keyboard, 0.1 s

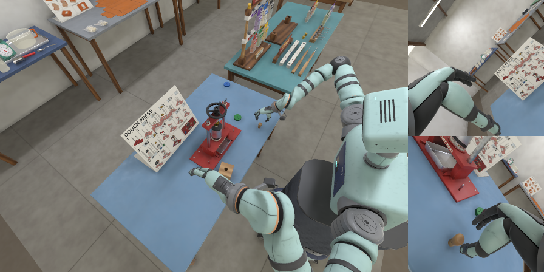R 310 936 730, 0 100 0, -94 0 35, 42, tips 13 12 105, 17 67 106, 4 66 105. L -14 519 187, -33 91 24, 74 41 -53, 81, tips 13 10 103, 18 -89 104, 3 -89 105. Base. Camera 1019, -4 83 55, 100 5 0

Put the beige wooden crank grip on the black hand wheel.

R> f7 x2 thumb 0 4 0 index 0 -3 0 middle 0 -3 0 L> x1
